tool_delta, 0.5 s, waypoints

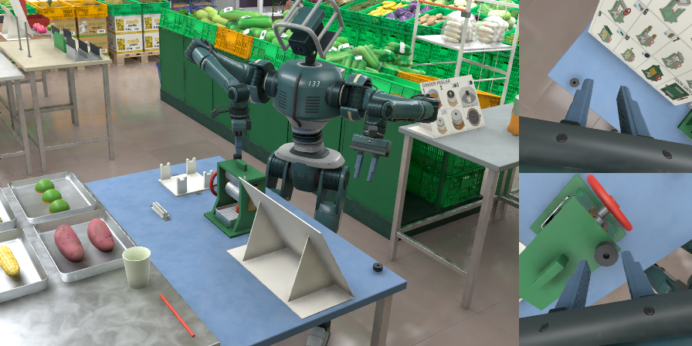R -54 759 1958, 0 100 0, -9 0 100, 40. L 338 696 1596, -21 90 -38, -87 1 50, 31. Base. Camera 1861, 1 40 92, 100 -3 0

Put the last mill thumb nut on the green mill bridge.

R500500480500501499500 L501500500499500500500 B500500500
